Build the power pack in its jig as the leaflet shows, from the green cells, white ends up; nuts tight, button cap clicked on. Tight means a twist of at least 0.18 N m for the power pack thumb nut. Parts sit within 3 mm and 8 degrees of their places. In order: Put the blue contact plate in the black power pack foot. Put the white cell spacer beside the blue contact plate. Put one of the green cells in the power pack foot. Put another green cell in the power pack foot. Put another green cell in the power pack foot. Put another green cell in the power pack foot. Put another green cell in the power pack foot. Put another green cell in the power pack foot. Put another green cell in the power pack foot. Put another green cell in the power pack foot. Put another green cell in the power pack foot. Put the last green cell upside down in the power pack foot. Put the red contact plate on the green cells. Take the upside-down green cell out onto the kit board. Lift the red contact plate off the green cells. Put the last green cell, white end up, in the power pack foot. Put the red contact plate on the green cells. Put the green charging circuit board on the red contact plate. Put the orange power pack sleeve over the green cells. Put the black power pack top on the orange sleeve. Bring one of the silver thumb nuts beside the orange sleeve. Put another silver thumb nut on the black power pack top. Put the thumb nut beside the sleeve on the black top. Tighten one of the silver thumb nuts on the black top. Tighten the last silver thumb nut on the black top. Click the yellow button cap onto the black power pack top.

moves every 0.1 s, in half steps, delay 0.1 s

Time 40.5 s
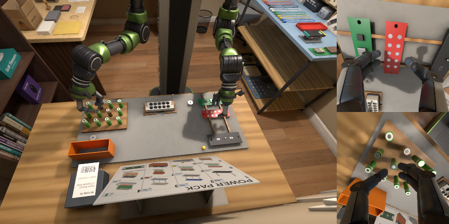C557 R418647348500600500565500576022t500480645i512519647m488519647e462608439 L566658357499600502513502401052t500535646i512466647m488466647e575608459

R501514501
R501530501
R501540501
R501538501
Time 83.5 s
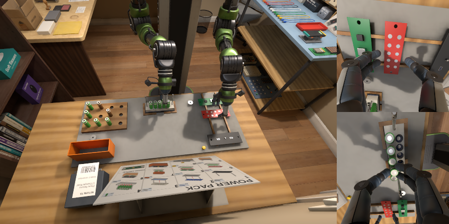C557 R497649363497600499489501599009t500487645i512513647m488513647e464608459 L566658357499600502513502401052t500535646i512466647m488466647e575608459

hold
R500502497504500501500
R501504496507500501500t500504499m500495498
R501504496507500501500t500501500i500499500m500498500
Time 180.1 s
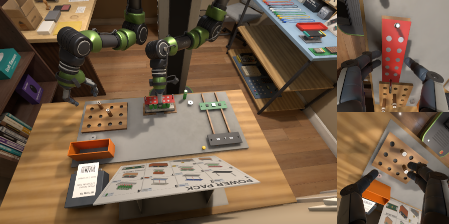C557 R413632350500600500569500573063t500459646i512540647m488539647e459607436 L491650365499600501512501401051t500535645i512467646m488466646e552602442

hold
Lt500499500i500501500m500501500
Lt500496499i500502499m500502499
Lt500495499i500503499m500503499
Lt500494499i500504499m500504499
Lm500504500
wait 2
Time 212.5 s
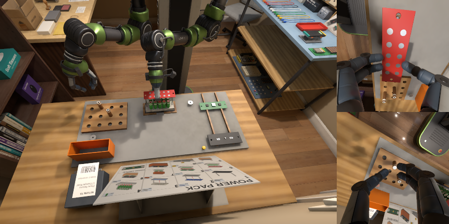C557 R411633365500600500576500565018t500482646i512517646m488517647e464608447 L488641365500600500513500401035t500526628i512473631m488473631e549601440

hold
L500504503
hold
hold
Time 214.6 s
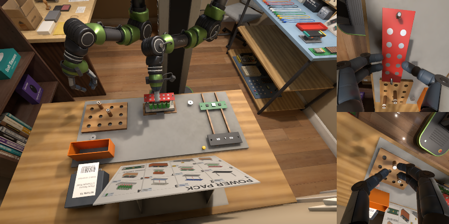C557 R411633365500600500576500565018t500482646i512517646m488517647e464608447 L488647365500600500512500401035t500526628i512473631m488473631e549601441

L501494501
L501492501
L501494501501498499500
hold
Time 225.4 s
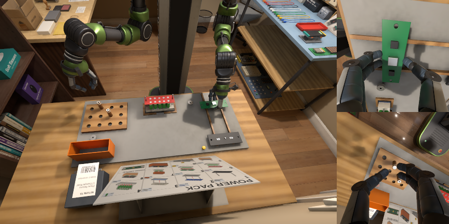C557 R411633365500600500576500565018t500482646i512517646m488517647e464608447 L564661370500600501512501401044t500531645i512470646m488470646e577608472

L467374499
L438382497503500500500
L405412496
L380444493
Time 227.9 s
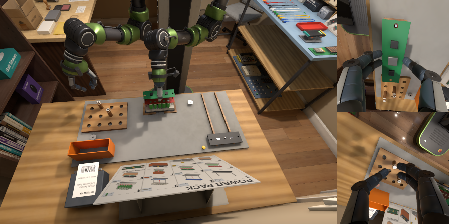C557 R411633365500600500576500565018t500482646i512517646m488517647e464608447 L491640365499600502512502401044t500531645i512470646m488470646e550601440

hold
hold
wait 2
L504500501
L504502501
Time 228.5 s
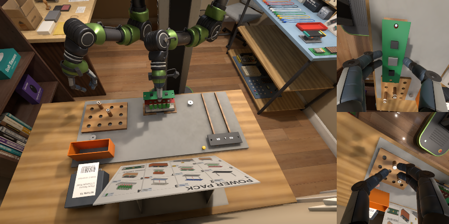C557 R411633365500600500576500565018t500482646i512517646m488517647e464608447 L491640365499600502512502401044t500531645i512470646m488470646e550601440

L503504503t500494499i500503500
L503506503
L501506501
L501510501
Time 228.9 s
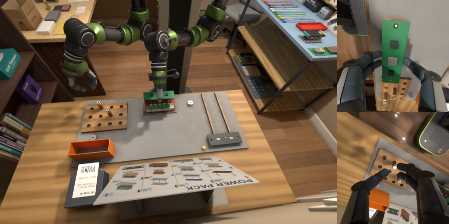C557 R411633365500600500576500565018t500482646i512517646m488517647e464608447 L491641365499600502512502401044t500530645i512469647m488470646e551601441

L501512501
L503514503
L503512503
L503510503
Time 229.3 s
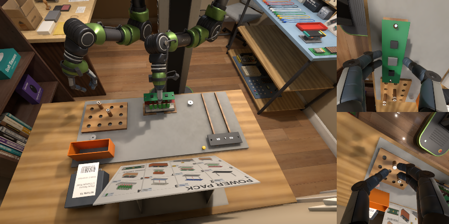C557 R411633365500600500576500565018t500482646i512517646m488517647e464608447 L491643365499600502512502401044t500530645i512469647m488470646e551601441

L501508501
hold
hold
hold
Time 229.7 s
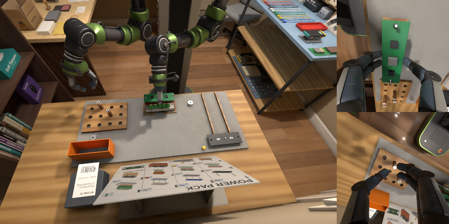C557 R411633365500600500576500565018t500482646i512517646m488517647e464608447 L491645365499600502512502401044t500530645i512469647m488470646e551602441

L501496504
L501492504
L500492503500500497500
L501492501500500494500
hold
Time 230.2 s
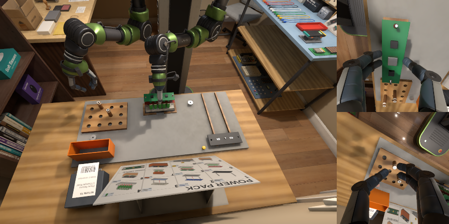C557 R411633365500600500576500565018t500482646i512517646m488517647e464608447 L491644365499600502512502401044t500530645i512469647m488470646e551602441

hold
L500500503
L500502503
L501504501
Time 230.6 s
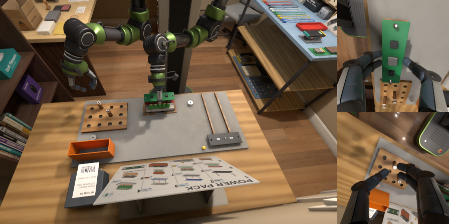C557 R411633365500600500576500565018t500482646i512517646m488517647e464608447 L491644365502600502512502401044t500530645i512469647m488470646e550601440

L501504501
hold
hold
hold
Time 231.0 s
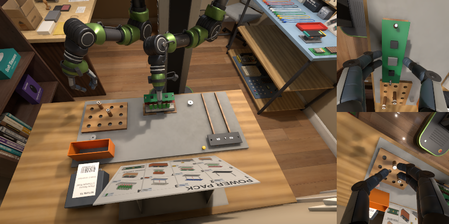C557 R411633365500600500576500565018t500482646i512517646m488517647e464608447 L491645365502600502512502401044t500530645i512469647m488470646e550601440

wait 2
L503506503
L503512503
L503518503
L501518501499500501500
L501514501
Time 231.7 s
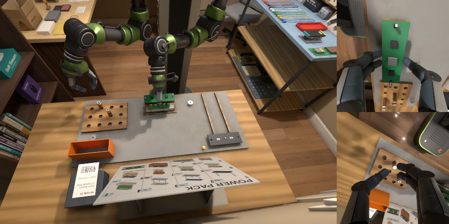C557 R411633365500600500576500565018t500482646i512517646m488517647e464608447 L491647365502600502512502401044t500530645i512469647m488470646e550601441

hold
hold
hold
hold
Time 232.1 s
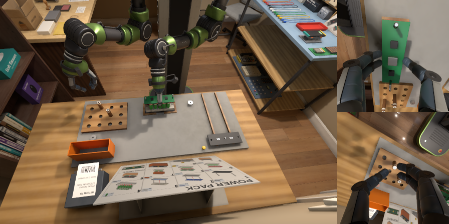C557 R411633365500600500576500565018t500482646i512517646m488517647e464608447 L491649365501600502512502401044t500530645i512469647m488470646e551601441

R521498493500496500500t500491500i500508500m500508500 Lt500497500i500502500m500502500
R542500483500490500500t500483500i500517500m500516500 L503494503t500499500i500501500m500501500
R576500469500482500500t500478500i500522500m500521500 L503476503t500502500i500498500m500499500
R602500457500476500500 L507454504t500501500i500499500
R619500449500470500500 L530434504500492500500t500501500i500498500m500498500
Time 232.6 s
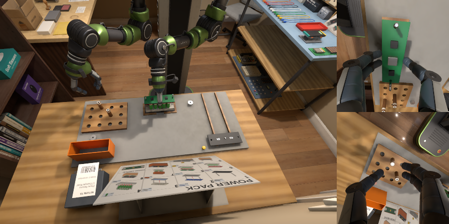C557 R414633364500600500574499567039t500471646i512527646m488527647e465608447 L491648365501600502512502401045t500531645i512469647m488469647e551602441

R626500444499468499500 L558430507500484500500t500503500i500497500m500497500
R630500443499468499500t500499500 L598446510500474500500t500507500i500494500m500494500
R630500443499468499500 L624468511500466500500
R631500444499468499500 L641486514500462500500m500496500
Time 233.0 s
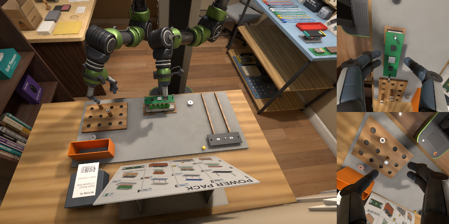C557 R433633355500600501562500578063t500459646i512540646m488539647e466608446 L497639365501600502517502401049t500533645i512466647m488467647e554603442

R631500444499468499500 L649492515500460500500
R630500443499468499500 L650494516500460500500
R630502443499468499500 L649494515499460499500
R630502443499468499500 L649496515499460499500
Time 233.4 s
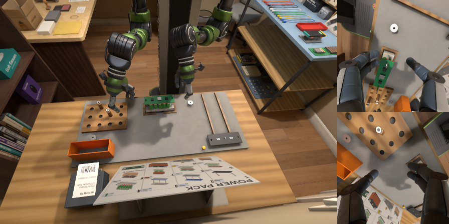C557 R457633344500600500545500589064t500459646i512540646m488539647e467608441 L522636367499600502540502408059t500539645i512462647m488462647e564606449

R630500443499468499500 L649496515499458499500
R630500443499468499500 L649496515500458500500
R630500443499468499500 L649496515500458500500
R629500444499468499500 L649496515501460499500
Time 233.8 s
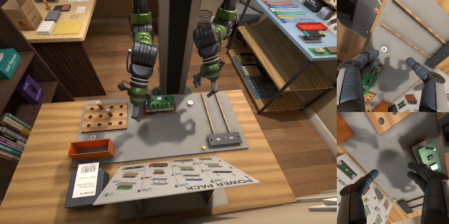C557 R478634335500600500528500596064t500459646i512540646m488539647e470606432 L547635370499600501560501420059t500539645i512462647m488462647e572608457

R629500444499468499500 L649496515500460497500
R629500444499468499500 L649496515500460497500
R629502444500468500500 L649494515499460499500
R627500443500468500500 L649496515499460499500
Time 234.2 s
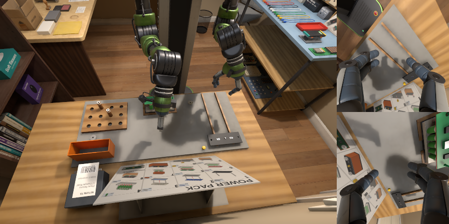C557 R499634325500600500510500599064t500459646i512540646m488539647e476603422 L571634372498600501577502436059t500539645i512462647m488462647e576608462

R621500446499468499500 L644496514499460499500
R604498454499474499500 L622496511500466497500
R579500466499480499500 L593496508500474497500
R547500481500488497500 L557496505500484497500
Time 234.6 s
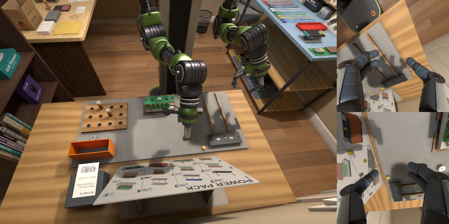C557 R520635316499600500492500600064t500459646i512540646m488539647e485597411 L594634374498600500589502454059t500539645i512462647m488462647e576608463

R520498491
hold
hold
hold
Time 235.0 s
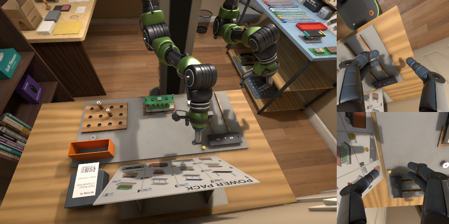C557 R526635313500600500487500599064t500459646i512540646m488539647e487595408 L602634375499600500592501461059t500539645i512462647m488462647e577608462

hold
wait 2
R496500501 L497500500
hold
hold
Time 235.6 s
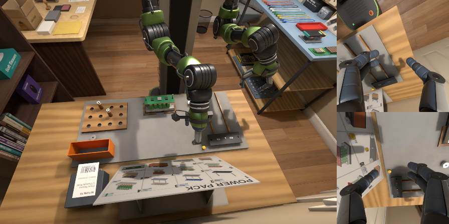C557 R526635313501600500487500599064t500459646i512540646m488539647e487595408 L602634374499600500592501461059t500539645i512462647m488462647e577608462

hold
hold
B500498500
B500491500
L497498503 B500481500
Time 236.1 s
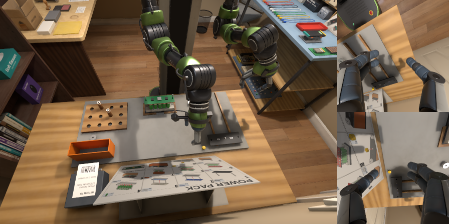C557 R525635313501600500487500599064t500459646i512540646m488539647e487595408 L601634374499600500592501461059t500539645i512462647m488462647e577608462

B499471500
B499461500
B499452500
B499445500
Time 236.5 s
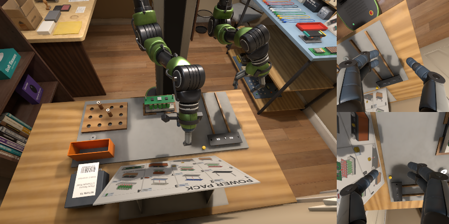C557 R515635312500600500487500599064t500459646i512540646m488539647e476595407 L591634373499600500592501461059t500539645i512462647m488462647e566608461

B499439500
B499434500
B498431500
B498429500
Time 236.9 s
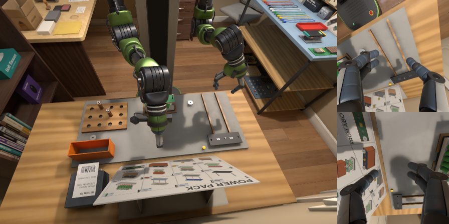C557 R490635309501600500487500599064t500459646i512540646m488539647e451595404 L566634370499600500592501461059t500539645i512462647m488462647e541608458

B498428500
B499429500
B499432500
B499436500
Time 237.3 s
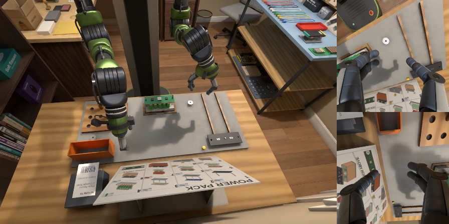C557 R460635306501600500487500599064t500459646i512540646m488539647e422595401 L536634368499600500592501461059t500539645i512462647m488462647e511608455

B499442500
B499449500
R504498504499500501500 B499457499
B499466499
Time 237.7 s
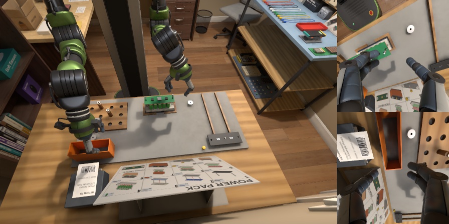C557 R435635303501600500487500599064t500459646i512540646m488539647e397595398 L511634364499600500592501461059t500539645i512462647m488462647e487608452

B499476500
B500486500
hold
R504498501
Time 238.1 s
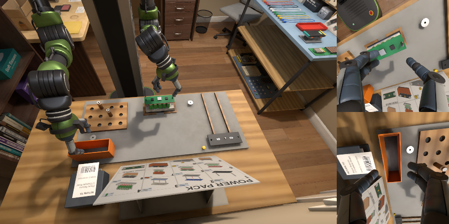C557 R423635303501600500487500599064t500459646i512540646m488539647e386595397 L500634363499600500592501460059t500539645i512462647m488462647e476608451

hold
hold
hold
hold
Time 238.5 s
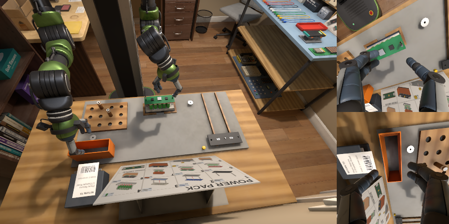C557 R424635302500600500487500599064t500459646i512540646m488539647e386595397 L501634363499600500592501460059t500539645i512462647m488462647e476608451

R497514500
R500530500
R501544501
R500546503
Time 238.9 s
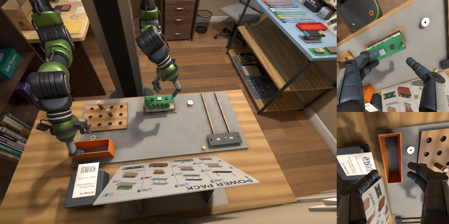C557 R424637302500600500487500599064t500459646i512540646m488539647e386595397 L500634363499600500592501460059t500539645i512462647m488462647e476608451

R500534503
R499520501
hold
hold
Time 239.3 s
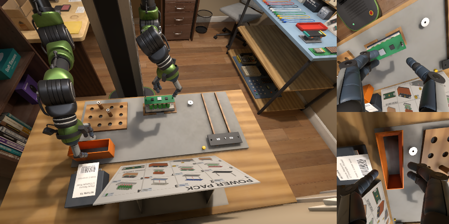C557 R424643302500600500487500599064t500459646i512540646m488539647e386596398 L500634363499600500592501460059t500539645i512462647m488462647e476608451

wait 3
R500498503
hold
hold
R497512503 L521498504
R496526501 L545498508
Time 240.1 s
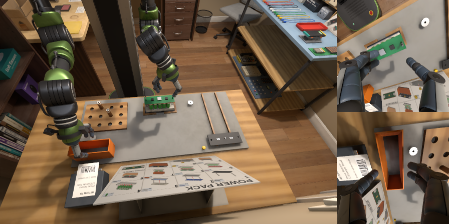C557 R424644302500600500487500599064t500459646i512540646m488539647e386596398 L500634363499600500592501460059t500539645i512462647m488462647e476608451

R493538501 L583496512
R496540501501500501500 L613496517
R496534501 L633496519
R499526501t500504500i500496500m500496500 L643496521
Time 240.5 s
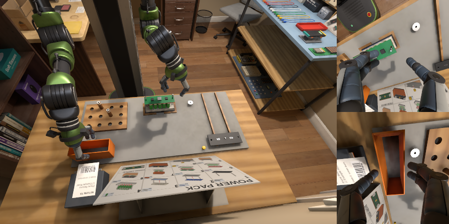C557 R424648302500600500487500599064t500459646i512540646m488539647e385596398 L508634364499600500592501460059t500539645i512462647m488462647e476608450

R499514501t500505500i500495500m500495500 L644494522500500497500
Rt500505500m500495500 L644494522
Rt500505500i500495500m500495500 L644494522
Rt500501500i500499500m500499500 L644494522
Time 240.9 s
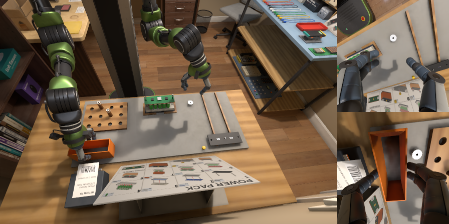C557 R423652302500600501487499599056t500463646i512536646m488535647e385596398 L535633368499600500592501460059t500539645i512462647m488462647e480608446

Rt500505499i500497500m500496499 L644494522
Rt500511497i500493499m500492498 L640494521
Rt500516496i500489498m500488498 L620494518
R499494501i500489498 L592494515
